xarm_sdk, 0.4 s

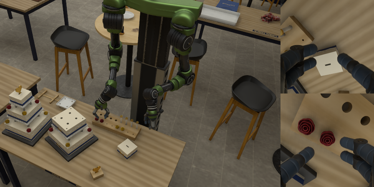R 273 -211 815, 5 5 -100, -62 78 1, 38, tips 0 -28 145, 12 27 147, -12 27 147. L 302 172 954, -3 -9 -100, 70 71 -9, 30, tips 0 24 145, 12 -23 146, -12 -23 147. Base. Camera 1471 528 2293, -70 -26 -66, -41 91 7
right.set_servo_cartesian([272.5, -211.3, 814.7, 179.5, 4.0, -141.7])
right.set_gripper_position(254)
right.move_thumb(0.0, -27.9, 145.1)
right.move_index(11.5, 26.9, 146.6)
right.move_middle(-11.5, 26.8, 146.7)
left.set_servo_cartesian([302.3, 172.3, 954.3, -175.0, 2.6, 135.8])
left.set_gripper_position(200)
left.move_thumb(0.0, 23.9, 145.5)
left.move_index(11.5, -22.7, 146.4)
left.move_middle(-11.5, -23.2, 146.6)
base.move(0.0, 0.0, 0.0)

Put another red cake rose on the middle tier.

right.set_servo_cartesian([271.4, -210.7, 808.6, 179.7, 4.1, -141.5])
right.set_gripper_position(255)
right.move_thumb(0.0, -27.7, 145.6)
right.move_index(11.5, 27.0, 146.5)
right.move_middle(-11.5, 26.7, 146.6)
left.set_servo_cartesian([269.9, 228.7, 951.6, -179.6, 0.3, 132.6])
left.set_gripper_position(204)
left.move_thumb(0.0, 23.8, 145.0)
left.move_index(11.5, -22.9, 146.1)
left.move_middle(-11.5, -22.9, 146.5)
